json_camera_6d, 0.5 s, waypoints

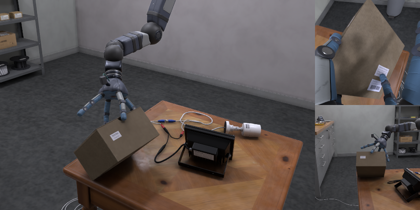R -151 57 1032, 3 95 -30, -54 27 80, 130, tips 0 -81 148, 115 0 129, -6 65 152, -115 0 129. Camera 678, 4 -90 -44
{"arm": {"position": [-0.151, 0.057, 1.032], "rotation": [-0.842, -0.134, -0.522, -0.538, 0.269, 0.799], "gripper": 0.130, "thumb": [0.000, -0.081, 0.148], "index": [0.115, 0.000, 0.129], "middle": [-0.006, 0.065, 0.152], "ring": [-0.115, 0.000, 0.129]}}

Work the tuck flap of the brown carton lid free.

{"arm": {"position": [-0.150, 0.059, 1.036], "rotation": [-0.837, -0.135, -0.530, -0.546, 0.252, 0.799], "gripper": 0.150, "thumb": [0.000, -0.095, 0.142], "index": [0.115, 0.000, 0.129], "middle": [0.000, 0.094, 0.143], "ring": [-0.115, 0.000, 0.129]}}
